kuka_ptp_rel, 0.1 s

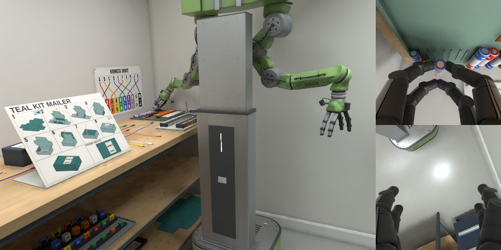R joints 98 -48 72 74 138 122 67, 40 -477 37, 0 0 -100, 89 -46 0, 126, tips 18 -74 147, 18 74 147, -18 74 147, -18 -74 147. L joints 58 29 11 50 -12 -66 -26, 343 814 59, -5 69 -72, -100 -8 -1, 11, tips 18 16 144, 18 -11 144, -18 -6 145, -18 3 145. Torso joints 806. Base. Camera -1335 -569 370, 82 54 -22, 54 -84 -5

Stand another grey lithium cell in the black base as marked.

L: GRIP(0.0)
